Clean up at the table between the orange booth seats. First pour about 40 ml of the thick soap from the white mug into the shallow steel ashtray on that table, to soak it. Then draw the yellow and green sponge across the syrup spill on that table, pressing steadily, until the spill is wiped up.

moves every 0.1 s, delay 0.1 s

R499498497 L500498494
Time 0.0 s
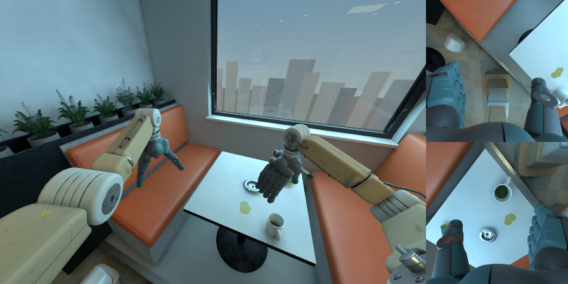C529 R580625370501600500407500464156t500404681i543593684m514593684r486593684l457593684e617580299 L438612381500600500593500536157t500597680i543407683m514407683r486407683l457407683e435557297

R500499497500501501500t500506500i500494500m500494500r500494500l500494500
R501502497500503504500t500511500i500489500m500489500r500489500l500489500
R502505494500506507500t500511500i500489500m500489500r500489500l500489500
R503507489500510510500t500510499i500489500m500489500r500489500l500489500
R504509485499514514500t500509499i500489500m500489500r500489500l500489500
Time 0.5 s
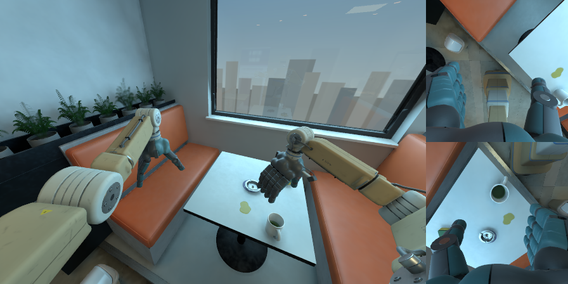C529 R580627369493600499405493471142t500414681i543582684m514582684r486582684l457582684e620578296 L438612381500600499593500536157t500597680i543407683m514407683r486407683l457407683e436556297

R504511483498518517500t500509499i500491499m500491499r500491499l500491499
R504511483497521517500t500503499i500497499m500497499r500497499l500497499
R504511484496523516500t500503500i500498500m500498500r500498500l500498500
R504511485495524515500t500501500
R503511486495524515500t500506501i500497500m500497500r500497500l500497500
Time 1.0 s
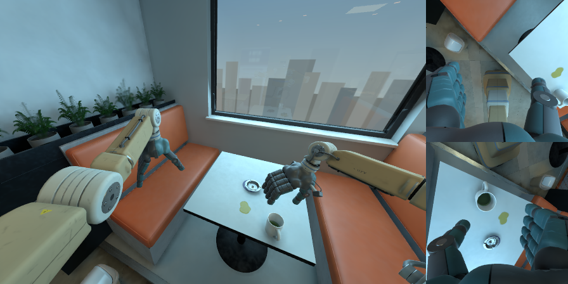C529 R581635362465594502407465508124t500422681i543572684m514572684r486572684l457572684e632565283 L438612381500600499593500536157t500597680i543407683m514407683r486407683l457407683e435556298

R503510486494524514500t500501500i500499500m500499500r500499500l500499500
R503510485494524513500t500505501i500498500m500498500r500498500l500498500 L499498494501500500500
R503510485494524512500t500501499i500501500m500501500r500501500l500501500
R502509485494524512500
R502508486493524511500
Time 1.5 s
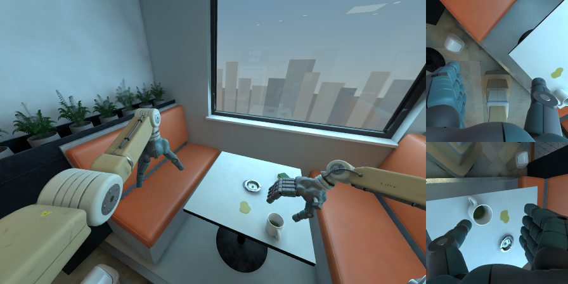C529 R582642356446583514432447551119t500426681i543571684m514571684r486571684l457571684e638556272 L437612381500600500593500536157t500597680i543407683m514407683r486407683l457407683e435557297

R502508487493525511500 L500499495
R501508487493525511500
R501508486494525512500
R501507487494524512500
R501506487494524512500
